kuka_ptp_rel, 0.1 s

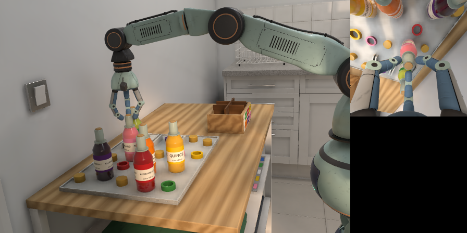R joints -2 55 39 -1 80 6, 679 28 173, 1 -1 -100, 100 -6 1, 36, tips 0 -26 147, 23 13 146, -23 13 146. Torso joints 304. Base. Camera 127 1021 478, 34 -90 -28, -94 -34 -8

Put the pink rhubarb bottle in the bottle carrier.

PTP_REL {A1 0.04, A2 0.32, A3 0.13, A4 0.01, A5 -0.45, A6 -0.03}
GRIP(27.4)
